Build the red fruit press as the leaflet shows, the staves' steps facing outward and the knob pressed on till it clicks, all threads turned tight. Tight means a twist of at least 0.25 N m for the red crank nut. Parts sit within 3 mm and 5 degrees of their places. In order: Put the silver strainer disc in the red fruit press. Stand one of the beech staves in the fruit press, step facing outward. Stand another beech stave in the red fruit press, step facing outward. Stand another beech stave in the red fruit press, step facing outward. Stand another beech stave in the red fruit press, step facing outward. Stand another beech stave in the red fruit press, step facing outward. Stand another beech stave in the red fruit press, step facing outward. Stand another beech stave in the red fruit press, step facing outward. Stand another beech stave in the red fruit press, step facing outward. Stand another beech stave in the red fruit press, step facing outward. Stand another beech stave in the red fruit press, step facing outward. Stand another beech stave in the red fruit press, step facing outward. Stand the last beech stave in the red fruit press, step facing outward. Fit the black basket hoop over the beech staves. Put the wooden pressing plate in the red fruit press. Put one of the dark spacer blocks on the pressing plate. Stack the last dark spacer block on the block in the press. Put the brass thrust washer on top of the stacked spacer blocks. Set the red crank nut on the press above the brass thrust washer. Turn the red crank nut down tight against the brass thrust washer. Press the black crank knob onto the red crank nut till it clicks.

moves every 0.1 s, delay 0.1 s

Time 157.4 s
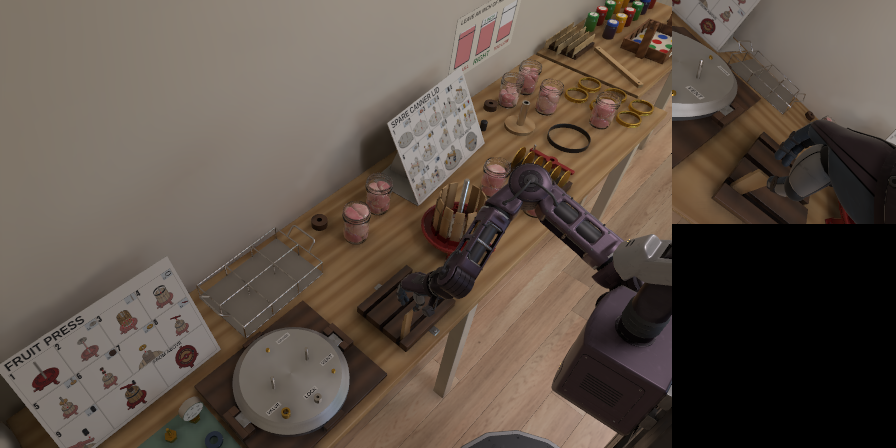C547 R544790450500600500430500572020t513523605i520556605m506556605r492534555l482533549e605715475

R500524500
R500524500
R501517499
R501508498
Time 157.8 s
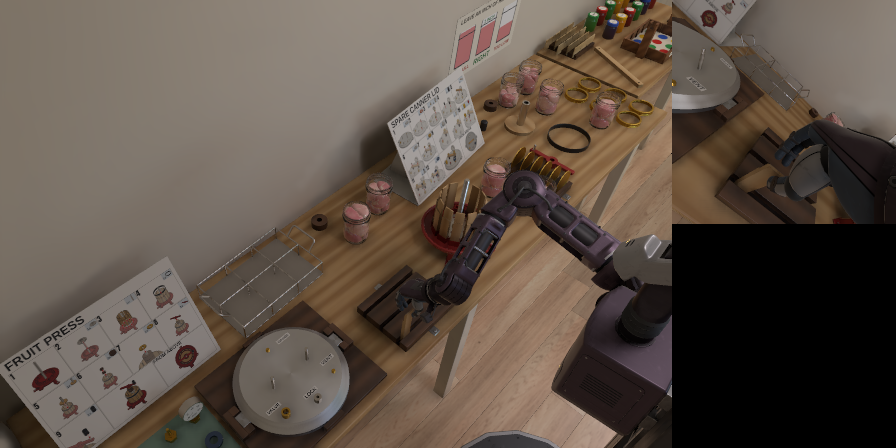C547 R544798450500600500430500572020t513523605i520556605m506556605r492534555l482533549e603721475

hold
R500500499
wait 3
Rt500506500i500495500m500495500
hold
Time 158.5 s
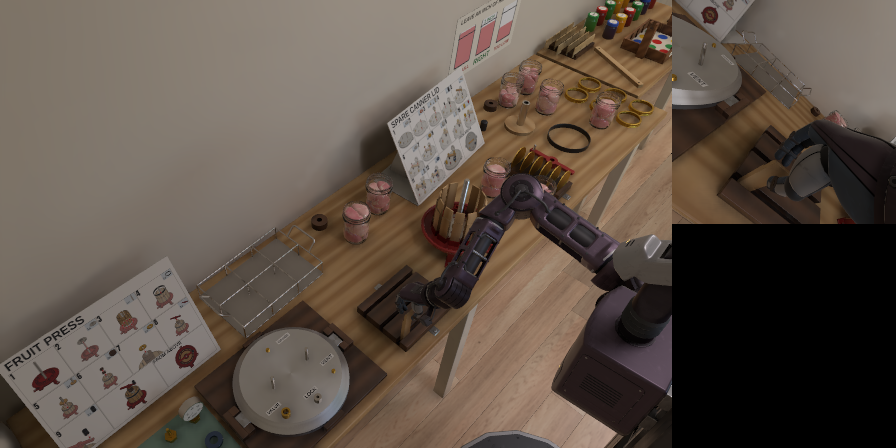C547 R544800450500600500430500572020t513523605i520556605m506556605r492534555l482533549e603723475

Rt500506500i500495500m500495500
Rt500506500i500495500m500495500
Rt500505500i500495500m500495500
Rt500506500i500494500m500494500
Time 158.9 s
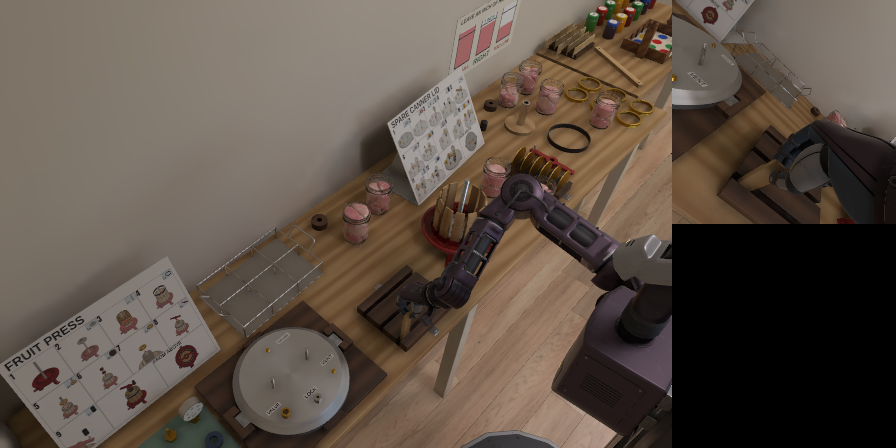C547 R544800450500600500430500572007t513530605i520550606m506550605r492534555l482533549e603723475

Rt500502499m499499499
Rt500507497i499498498m499498498r500500499
R500486500i499499498r500500498l501500499
R501461502t501507498r500500497l501500498e508464497
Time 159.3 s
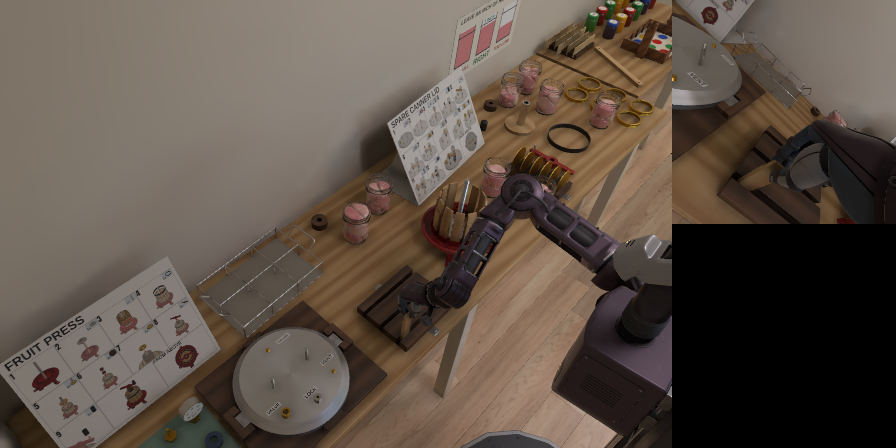C547 R544800450500600500430500572004t512531605i520547606m505548605r492534555l482533549e603723475

R504448515500504500500e517451499
R508456534500509500500e526462507
R511469552500513500500i500497499m500497499r500501499l500501499e532481516
R513477560500515500500e533489517
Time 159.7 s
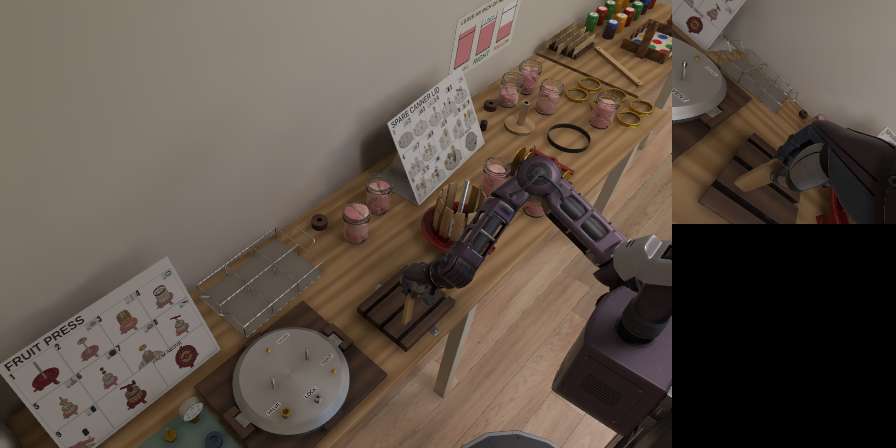C547 R546784457500600500435500576004t513532605i520548605m505548605r492534552l483533547e609708476

R513479562500516500500e531492515
R513479561501516500500
R513480559501515500500
R513481559501515500500
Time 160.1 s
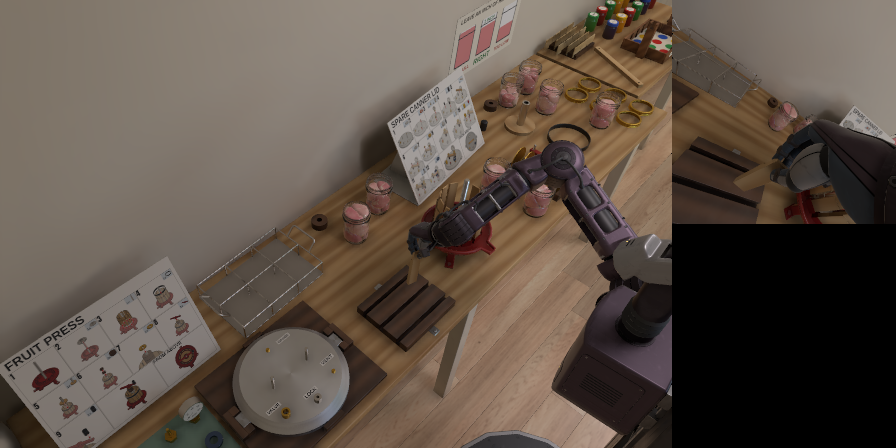C547 R551775482500600499453500588004t513532605i520548605m505548605r492535552l482534547e622705483

R513480560501515500500e516499506
R513479561501516500500e512499504
R513479560501516500500e507501503
R513480560500515500500e502504503
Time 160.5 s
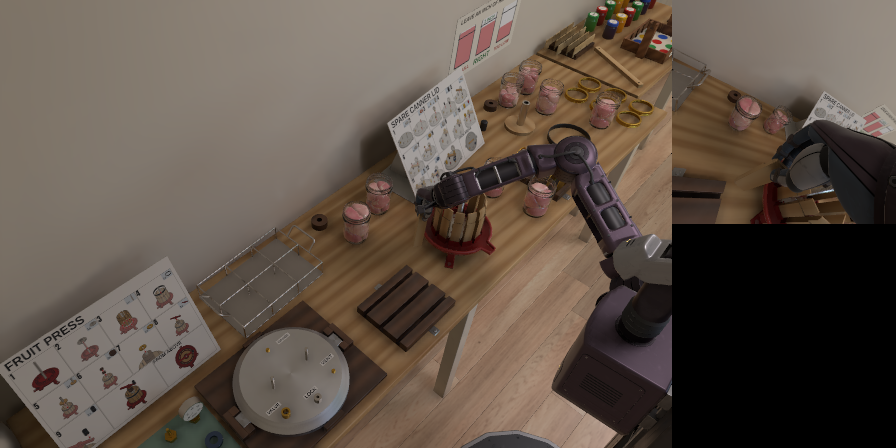C547 R557767507500600500473500596004t513532605i520548605m505548605r492535552l482534547e630705486

R514480561500515500500e496505501
R515479560501515500500
R521480556501516500500
R530480551501516500500
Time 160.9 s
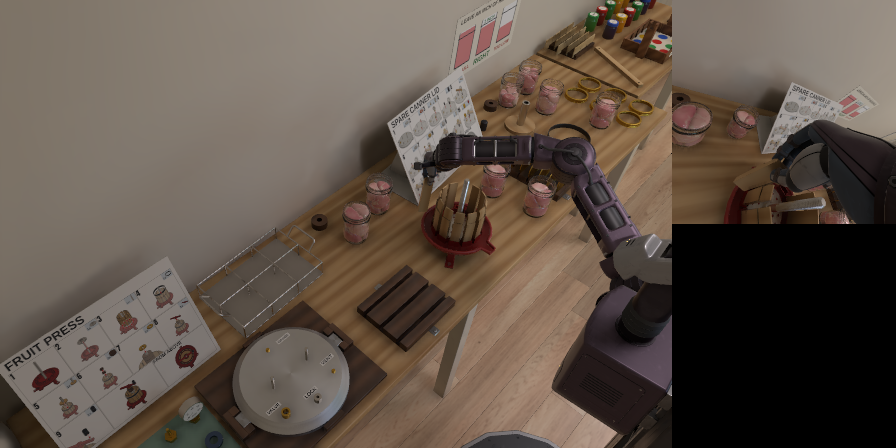C547 R563759533500600499494501600004t513532605i520548605m505548605r492535552l482534547e629707486

R541481543501515500500
R551481535501513499500
R556488527501512499500e529495507
R555499521501511500500e533497508
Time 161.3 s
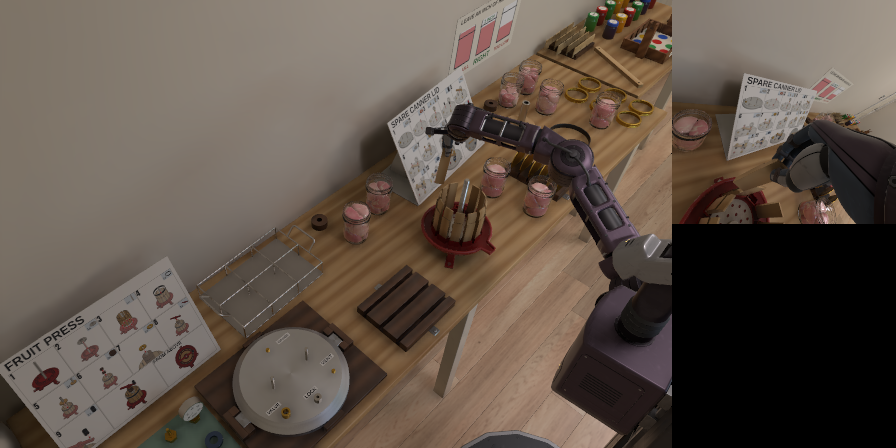C547 R579751552500600499515501599004t513532605i520548605m505548605r492535552l482534547e631709488

R542520515501509500500e528508509
R522543508
R505554500
R498550495
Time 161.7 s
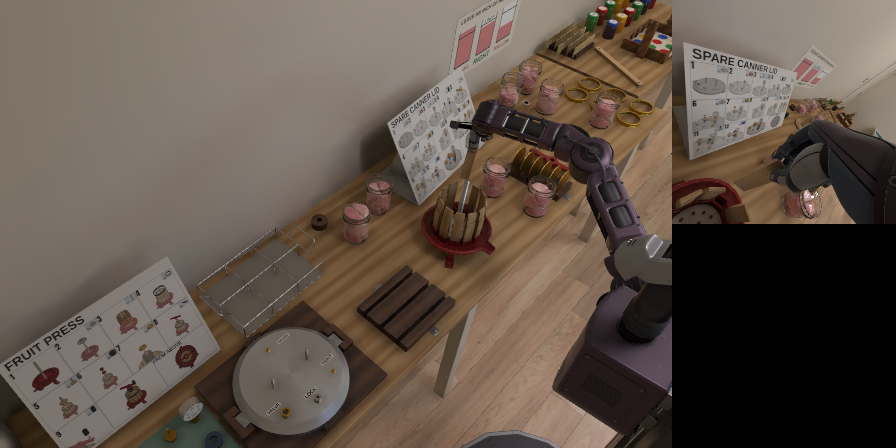C547 R596756558499600500527500596004t513532605i520548605m505548605r492535552l482534547e642712491

R498540493
R499535494
R500525495
R499512497
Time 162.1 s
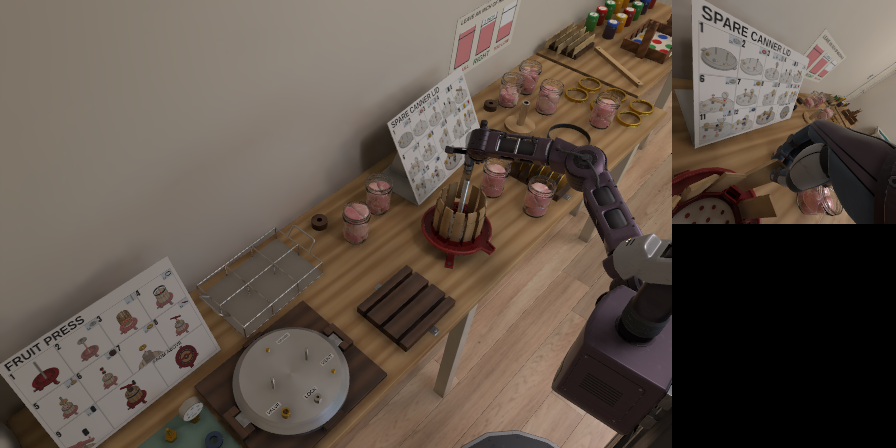C547 R596777557500600500527500596004t513532605i520548605m505548605r492535552l482534547e643719493

R500502498
hold
hold
R502501495500502500500
